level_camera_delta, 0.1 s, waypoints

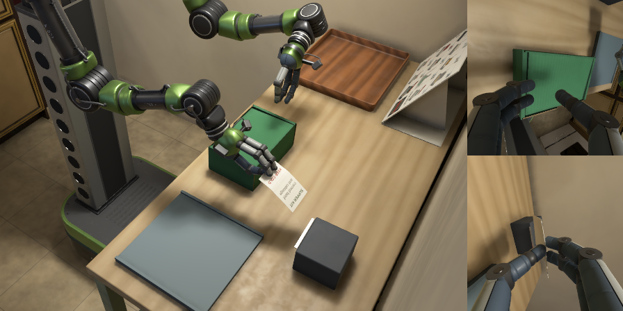R 104 809 765, 81 28 -52, 24 -96 -15, 0, tips 0 -6 144, 12 7 146, -12 6 146. L 155 805 1048, -23 86 -45, -49 -50 -72, 28, tips 0 23 145, 12 -22 147, -12 -23 147. Base. Camera 1830, 2 70 71, 100 -3 0

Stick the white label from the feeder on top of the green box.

R481495588497498496501t500507497i500494497m500492496 L500500500500499499501t500500500i500500500m500500500 B500501500
